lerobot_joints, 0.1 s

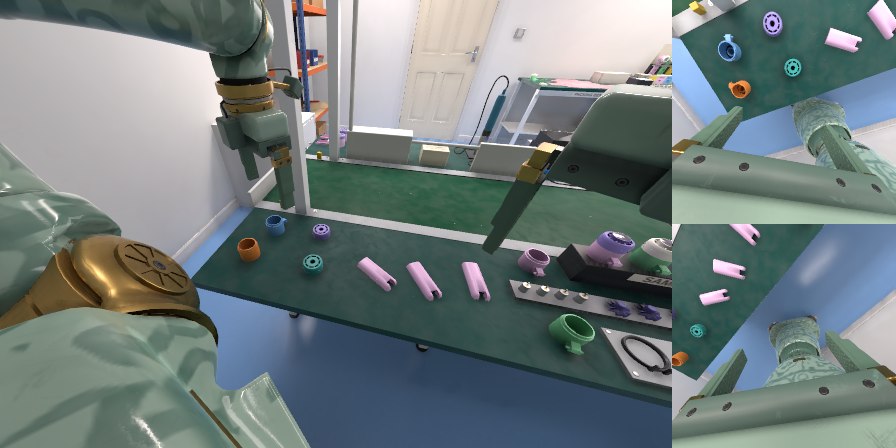R joints 144 10 -88 96 -92 116 -131, 412 15 314, 0 0 -100, 0 -100 0, 110. L joints 42 134 -11 129 162 -96 50, 339 386 260, 0 0 -100, 0 -100 0, 110. Torso joints 169. Base. Head 48 41. Camera 205 63 458, 50 57 -65, 75 -67 0
{"right_j1.pos": 143.7, "right_j2.pos": 10.5, "right_j3.pos": -87.7, "right_j4.pos": 95.6, "right_j5.pos": -92.0, "right_j6.pos": 116.3, "right_j7.pos": -131.3, "right_grip.pos": 100, "left_j1.pos": 42.0, "left_j2.pos": 134.0, "left_j3.pos": -10.8, "left_j4.pos": 129.3, "left_j5.pos": 161.9, "left_j6.pos": -95.7, "left_j7.pos": 50.1, "left_grip.pos": 100, "t1.pos": 168.6, "forward.pos": 0.0, "left.pos": 0.0, "turn_left.pos": 0.0, "pan.pos": 48.2, "tilt.pos": 40.6}

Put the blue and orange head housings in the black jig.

{"right_j1.pos": 143.8, "right_j2.pos": 10.6, "right_j3.pos": -87.6, "right_j4.pos": 95.8, "right_j5.pos": -92.0, "right_j6.pos": 116.3, "right_j7.pos": -131.2, "right_grip.pos": 100, "left_j1.pos": 42.2, "left_j2.pos": 134.0, "left_j3.pos": -10.8, "left_j4.pos": 129.4, "left_j5.pos": 161.9, "left_j6.pos": -95.7, "left_j7.pos": 50.1, "left_grip.pos": 100, "t1.pos": 168.7, "forward.pos": 1.3, "left.pos": 45.4, "turn_left.pos": 7.1, "pan.pos": 48.3, "tilt.pos": 40.6}
